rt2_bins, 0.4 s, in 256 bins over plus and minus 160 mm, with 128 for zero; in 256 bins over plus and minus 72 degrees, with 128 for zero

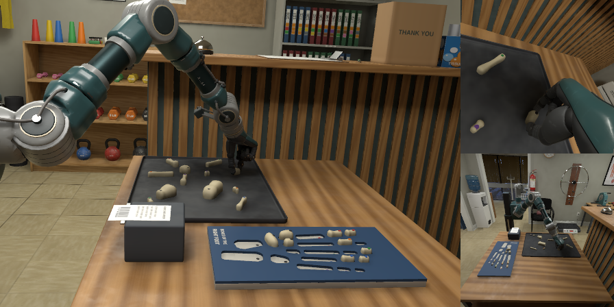R 485 -605 32, 0 1 -100, 75 -66 0, 9, tips 15 30 125, 15 65 126, 7 44 66, -10 41 59, -22 41 54. Base. Camera -770 -388 413, 96 -15 -26, -14 -99 6

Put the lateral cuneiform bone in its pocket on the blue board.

0 89 126 160 129 130 116 255 128 128 128 128 128 128 128 128 128 128 128 128 128 128 128 128 128 128
